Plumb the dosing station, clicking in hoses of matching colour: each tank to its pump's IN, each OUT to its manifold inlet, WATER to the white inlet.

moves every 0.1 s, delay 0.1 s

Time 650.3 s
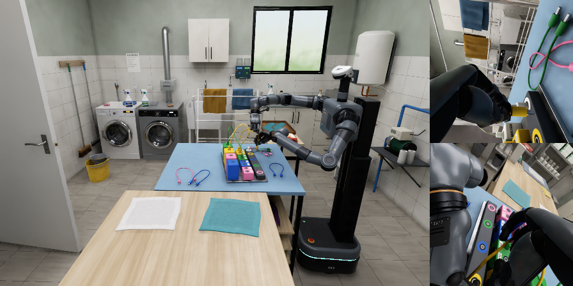C520 R570635670501600495483495402020t517522608i526572609m506544576r487540566e638591756 L576659682428568513505524403000t516461625i524446626m506453624r487453621e664653588

R501497493482501499500 L500499500
R501493492482500499500 L500497497501501500500
R501488493484500498500 L500493492501503499500
R501485497490500499500 L497491484502505499500
R502482503 L493490479503507499500
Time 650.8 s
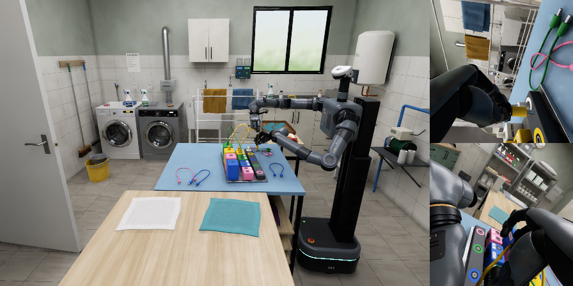C520 R571632665504593464482465408032t517513609i527579610m506544575r487540566e640601760 L576658681428568515503524403000t516461625i524446626m506453624r487453621e664653587

R505474509500501500500e504487510 L486493481502506499500
R507468514501502499500e506481514 L480497487502505499500
R508469519501504498500e509481517 L479504494
R510474524501508497500 L482509500
R512479529502514496500 L489510502
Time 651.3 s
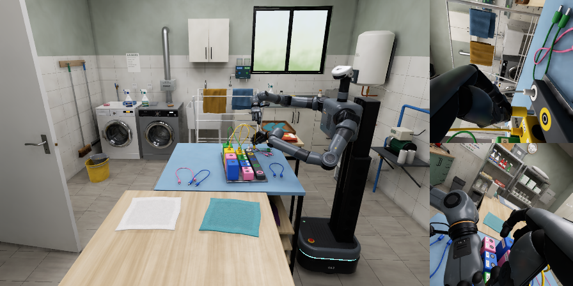C520 R573618670504592462479463409032t517513609i527579610m506544575r487540566e643594766 L568656673432569525494528404000t516461625i524446626m506453624r487453621e661650585

R515483534503518495500 L495507501
R518487538504522494500 L499503500
R519490540505524493500e541472534
R519493540504525492500 L500500499
R517495538504525492500
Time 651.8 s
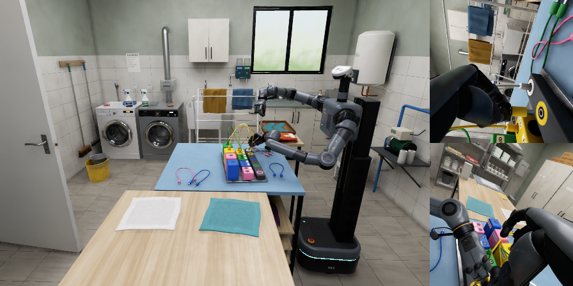C520 R581609690499595467444473421032t517513609i527579610m506544575r487540566e660582785 L565659673432569525494528404000t516461625i524446626m506453624r487453621e660650587

R516496537504524493500
R515496537505524493500
R516496538505524493500
R516496537504524493500
R515496537504524493500
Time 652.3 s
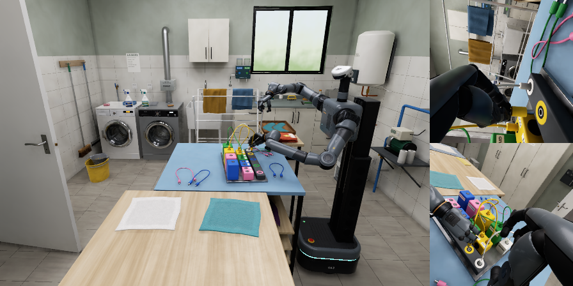C520 R589607712498597476412487454032t517513609i527579610m506544575r487540566e679574795 L565659673432569525494528404000t516461625i524446626m506453624r487453621e660650587

R515496537504524492500
R515496536504523493500
R513496534504522494500
R510497527504517495500
R507498517503511496500
